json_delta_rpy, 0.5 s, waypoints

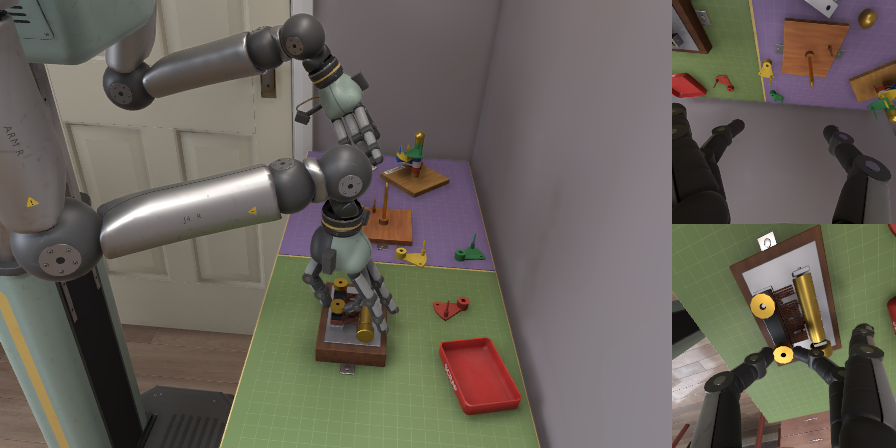R 423 -69 84, 0 -1 -100, 96 -26 0, 18, tips 0 -20 145, 23 84 143, 0 16 146, -23 81 144. L 456 225 223, 57 -1 -82, 0 100 -1, 92, tips 0 56 145, 23 -102 129, 0 -54 147, -23 -102 129. Base. Camera 465 -706 666, -7 83 -56, 99 10 3

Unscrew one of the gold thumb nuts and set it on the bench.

{"right": {"position": {"x": -0.2, "y": 1.3, "z": -0.2}, "rotation": {"roll": 0.3, "pitch": 0.0, "yaw": 61.4}, "grip": 0.03, "thumb": {"thumb_x": 0.0, "thumb_y": 10.0, "thumb_z": -3.3}, "index": {"index_x": 0.0, "index_y": 4.7, "index_z": -3.3}, "middle": {"middle_x": 0.0, "middle_y": -12.6, "middle_z": -4.5}, "ring": {"ring_x": 0.0, "ring_y": -3.4, "ring_z": 0.5}}, "left": {"position": {"x": -0.1, "y": -0.9, "z": 0.2}, "rotation": {"roll": 0.4, "pitch": 0.0, "yaw": -0.4}, "grip": 0.74, "thumb": {"thumb_x": 0.0, "thumb_y": 0.1, "thumb_z": 0.3}, "index": {"index_x": 0.0, "index_y": -0.3, "index_z": -0.3}, "middle": {"middle_x": 0.0, "middle_y": -0.9, "middle_z": -0.3}, "ring": {"ring_x": 0.0, "ring_y": -0.3, "ring_z": -0.3}}, "base": {"forward": 0.4, "left": 0.7, "turn_left": 0.0}}
